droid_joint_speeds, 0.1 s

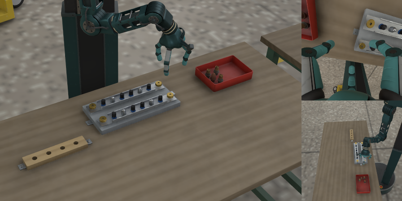R joints -64 -2 121 22 -85 149, 188 311 121, 0 0 -100, 17 -99 0, 97, tips 0 -57 153, 50 29 153, -49 28 152. Torso joints 813. Base. Camera 1784 60 1229, -77 9 -63, 8 100 4

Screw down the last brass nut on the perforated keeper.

[-0.07, 0.30, -0.07, 0.28, -0.41, -0.33, 0.32, 0.000, 0.000, 0.000, 0.000, 0.000, 0.000, 0.000, 0.000, 0.000, 0.000, 0.000, 0.000, 0.00]
